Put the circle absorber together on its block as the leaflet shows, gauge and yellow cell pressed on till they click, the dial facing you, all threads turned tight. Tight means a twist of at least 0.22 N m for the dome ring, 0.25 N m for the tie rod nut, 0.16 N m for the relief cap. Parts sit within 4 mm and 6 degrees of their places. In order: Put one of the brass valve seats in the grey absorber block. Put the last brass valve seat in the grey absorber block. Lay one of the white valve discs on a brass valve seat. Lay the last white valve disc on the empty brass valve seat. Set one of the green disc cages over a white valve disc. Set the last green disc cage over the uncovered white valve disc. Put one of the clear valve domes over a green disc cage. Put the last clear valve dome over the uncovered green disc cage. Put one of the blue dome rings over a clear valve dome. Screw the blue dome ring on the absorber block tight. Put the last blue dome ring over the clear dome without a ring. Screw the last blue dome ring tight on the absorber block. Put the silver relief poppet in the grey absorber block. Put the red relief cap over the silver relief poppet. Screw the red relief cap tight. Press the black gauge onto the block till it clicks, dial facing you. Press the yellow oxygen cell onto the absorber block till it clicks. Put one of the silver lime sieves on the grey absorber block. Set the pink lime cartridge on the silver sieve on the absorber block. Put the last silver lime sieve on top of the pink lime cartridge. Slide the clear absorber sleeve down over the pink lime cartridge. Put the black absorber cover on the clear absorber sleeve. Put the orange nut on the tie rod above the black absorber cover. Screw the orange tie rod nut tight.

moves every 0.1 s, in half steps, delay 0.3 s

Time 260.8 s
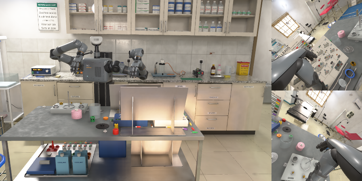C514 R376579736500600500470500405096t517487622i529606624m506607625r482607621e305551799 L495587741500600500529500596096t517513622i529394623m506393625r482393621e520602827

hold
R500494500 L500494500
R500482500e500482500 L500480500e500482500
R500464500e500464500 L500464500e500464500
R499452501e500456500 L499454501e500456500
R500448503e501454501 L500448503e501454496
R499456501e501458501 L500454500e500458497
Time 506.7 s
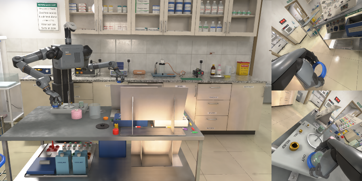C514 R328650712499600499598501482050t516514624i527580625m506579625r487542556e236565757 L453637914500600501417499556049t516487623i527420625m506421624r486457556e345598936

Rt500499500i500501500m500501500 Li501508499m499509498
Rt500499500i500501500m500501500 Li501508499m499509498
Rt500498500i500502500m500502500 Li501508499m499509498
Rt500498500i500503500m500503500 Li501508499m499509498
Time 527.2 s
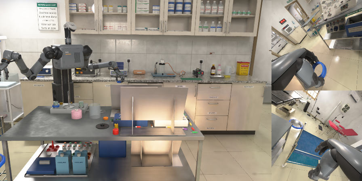C514 R219594714499600500471500404063t516507623i527586625m506586624r487540567e239602807 L453637914500600501417499556050t517487624i527420625m506421624r486457556e345598936

Li501507500m499509498
R501500499 Li501508499m499509498
Li501508499m499509498 B500500501
Li501508499m499509498 B501500511
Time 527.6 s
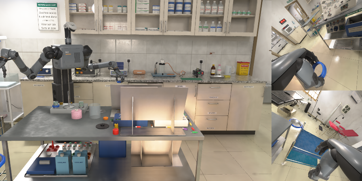C514 R215592718499600500472500404063t516507623i527586625m506586624r487540567e238601808 L453637914500600501417499556050t517487624i527420625m506421624r486457556e345598936

Li501507499m499509498 B503500527
R503500497 L501500501i501507499m499509498 B505500545
R506500497 L501500501i501507499m499509498 B506500555
Li501508500m499509498 B506500556
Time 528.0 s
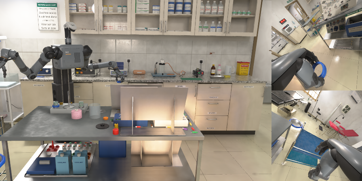C514 R218592716499600500474500403063t516507623i527586625m506586624r487540567e240601805 L452637917500600501416499554050t517487624i527421625m506421624r486457556e343598937

Li501508500m499509498 B505500550
Li501508499m499509498 B504500540
Li501508499m499509498 B502500524
R497500500 L499500499i501507499m499509498
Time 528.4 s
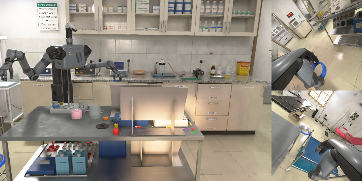C514 R242592701499600500489500401063t516507623i527586625m506586624r487540567e250601794 L443637935500600501409499541050t517487624i527420625m506421624r486457556e333598938

R496500501 L500500497i501507499m499509498
Li501507499m499509498
Li501508499m499509498
Li501508500m499509498
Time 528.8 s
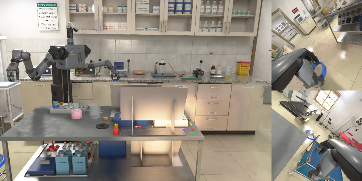C514 R256592695499600500497500400063t516507623i527586625m506586624r487540567e256601788 L438637944500600501406499533050t517487624i527420625m506421624r486457556e328598939

R501500499 Li501508500m499509498
Li501508499m499509498
Li501508499m499509498
Li501507499m499509498
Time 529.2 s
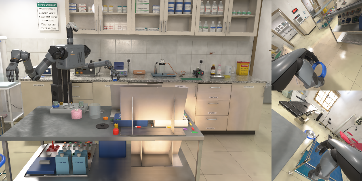C514 R255592695499600500497500400063t516507623i527586625m506586624r487540567e256601788 L437637944500600501406499534050t517487624i527420625m506421624r486457556e328598939

Li501507499m499509498
Lt500483498i501507499m499509498 B501500501
Li501508499m499509498 B506500504
Li501508500m499509498 B514500508
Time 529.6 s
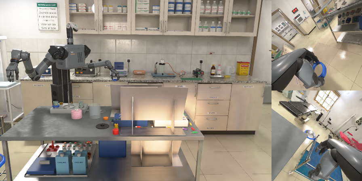C514 R255592695499600500497500400063t516507623i527586625m506586624r487540567e256601788 L437637944500600501406499533050t517487624i527420625m506421624r486457556e328598939

Lt501483498i501507500m499509498 B522500511
Lt502483498i501507499m499509498 B530500513
Li501508499m499509498 B538500517
Li501507499m499509498 B544500522
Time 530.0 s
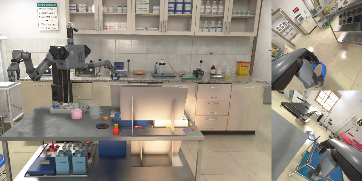C514 R261592693499600500499500400063t516507623i527586625m506586624r487540567e260601785 L437637946500600501405500531049t516487623i527421625m506421624r486457556e328598938

R504500499 Li501507499m499509498 B550501527
L501500501i501507499m499509498 B555501532
Li501507499m499509498 B560501536
L503502500i501507500m499509498 B564501538
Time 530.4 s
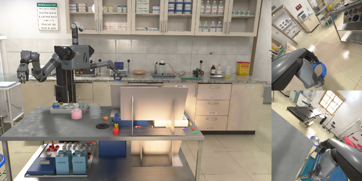C514 R291592680499600500507500400063t516507623i527586625m506586624r487540567e286601771 L447637946500600501403499524049t516487623i527420625m506421624r486457556e340598929

R506500500 Li501507500m499509498 B567502541
Li501508500m499509498 B569502544
R503498500 Li501508499m499509498 B569502544
Li501508499m499509498 B568502543
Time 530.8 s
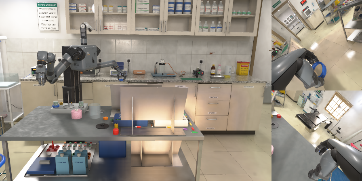C514 R336592666499600500518500402063t516507623i527586625m506586624r487540567e322601756 L460637949499600501401499513050t516487623i527420625m506421624r486457556e357598919

L499500501i501508499m499509498 B567502544
Li501507499m499509498 B566502543
Li501507499m499509498 B564502541
Li501507499m499509498 B559502538
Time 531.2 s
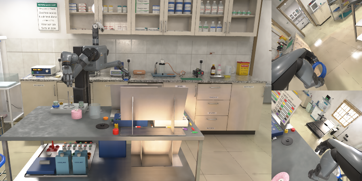C514 R389592657499600500531500405063t516507623i527586625m506586624r487540567e362601744 L474637954499600501400499499049t516487623i527421625m506421624r486457556e375598911

Li501507499m499509498 B554502535
Li501508500m499509498 B549502531
Li501508500m499509498 B542501526
R493500501 Li501508499m499509498 B535501521
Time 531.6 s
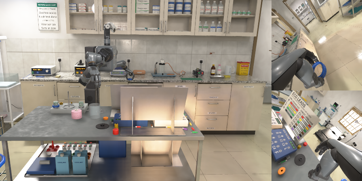C514 R438592656499600499543500410063t516507623i527586625m506586624r487540567e399601738 L486637961499600501401499487050t516487623i527420625m506421624r486457556e392598905

Li501508499m499509498 B528501517
L499498499i501507499m499509498 B521501513
Li501507499m499509498 B512500507
Li501507499m499509498 B504500502
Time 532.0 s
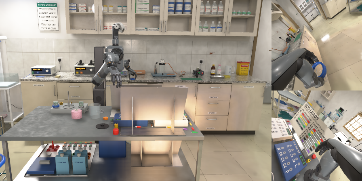C514 R469592658499600499550500413063t516507623i527586625m506586624r487540567e422601737 L492637966499600501402499479049t516487623i527421625m506421624r486457556e402598903

Li501507499m499509498
Li501507500m499509498
Li501507500m499509498
R503500500 Li501508500m499509498
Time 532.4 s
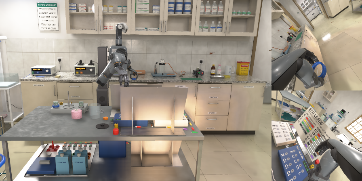C514 R476592659499600499551500414063t516507623i527586625m506586624r487540567e425601737 L495637967499600501403499478050t516487623i527420624m506421624r486457556e405598903

Li501508499m499509498
Li501508499m499509498
Lt502483498i501508499m499509498
Li501507499m499509498
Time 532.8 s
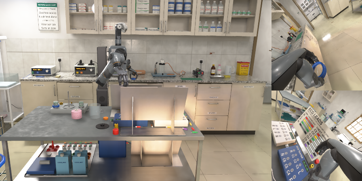C514 R476592659499600499551500414063t516507623i527586625m506586624r487540567e426601737 L495637967499600501403499477050t516487623i527420625m506421624r486457556e405598903

Li501507499m499509498
Li501507499m499509498 B499500500
Li501508499m499509498 B490500499
Li501508499m499509498 B476500497
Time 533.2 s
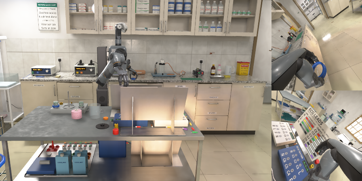C514 R475592659499600499551500414063t516507623i527586625m506586624r487540567e426601737 L494637967499600501403499477050t517487624i527421625m506421624r486457556e405598903

Li501508500m499509498 B461500496
Li501507500m499509498 B451500496
Li501508499m499509498 B447500495
Li501508499m499509498 B449500494
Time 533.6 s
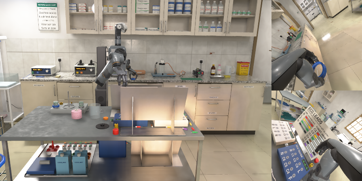C514 R469592658498600499550500414063t516507623i527586625m506586624r487540567e415601737 L490638966498600501402498478049t517487624i527421625m506421624r486457556e396598903

Li501508499m499509498 B454500495
Li501507499m499509498 B466500496
Li501507499m499509498 B482500498
Li501507499m499509498
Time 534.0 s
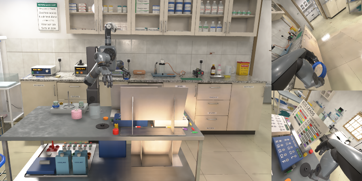C514 R441592656499600499549500413063t516507623i527586625m506586624r487540567e391601736 L467637964499600501402500480049t517487624i527421625m506421624r486457556e375598902

Li501508500m499509498
Li501508500m499509498
Li501508499m499509498
Lt501483498i501508499m499509498
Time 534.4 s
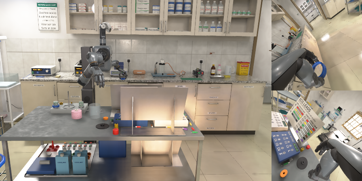C514 R434592656499600499549500413063t516507623i527586625m506586624r487540567e387601736 L461637963499600501402500480050t517487624i527420624m506421624r486457556e370598902

Li501507499m499509498
Li501507499m499509498
Li501507499m499509498
Li501508499m499509498
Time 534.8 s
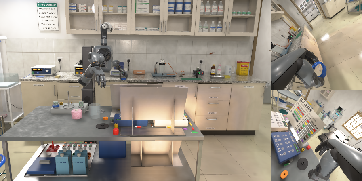C514 R434592656499600499549500413063t516507623i527586625m506586624r487540567e387601736 L462637963499600501402499480049t517487624i527421625m506421624r486457556e371598902

Li501508500m499509498
R497504500 L497504500i501508500m499509498
R500516500e500516500 L500516500i501508499m499509498e500516500
R500534500e500534500 L500532500i501508499m499509498e500534500
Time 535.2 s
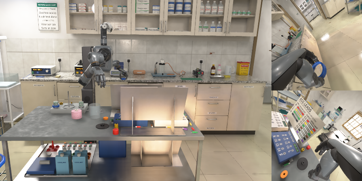C514 R434592656499600499549500413063t516507623i527586625m506586624r487540567e387601736 L462637963499600501402499480050t517487624i527420624m506421624r486457556e371598902

R500546500e500544503 L500546500i501507499m499509498e500544500
R500550500e500544506 L500550500i501507499m499509498e501544499
R500544500e500542503 L500546500i501507499m499509498e501542499
R500538500e500540500 L500540500i501508499m499509498e500540500
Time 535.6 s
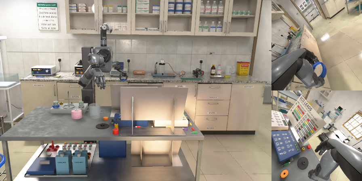C514 R434598656499600499549500413063t516507623i527586625m506586624r487540567e387607736 L462643963499600501402499480049t517487624i527421625m506421624r486457556e371604902

R500536500e500540497 L500536500i501508500m499509498e499538501
R500526500e500534492 L500524500i501508500m499509498e499536504
Li501508499m499509498
R500500500 Li501508499m499509498
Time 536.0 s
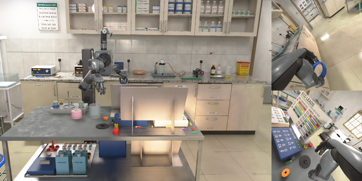C514 R434608656499600499549500413063t516507623i527586625m506586624r487540567e387617737 L462653963499600501402499480050t517487624i527420625m506421624r486457556e371613902

Li501507499m499509498
Li501507499m499509498
Li501507499m499509498
R497504491m500499500 Li501508499m499509498
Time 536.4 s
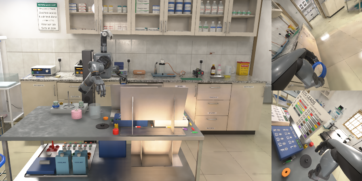C514 R434609656499600499549500413063t516507623i527586625m506586624r487540567e387619736 L462655963499600501402499480049t517487624i527421625m506421624r486457556e371615902

R486514466 Li501508500m499509498
R475522437t500501500i500499500 Li501508500m499509498
R473526418 Li501508499m499509498
R477528408t500502500i500499500 Li501508499m499509498
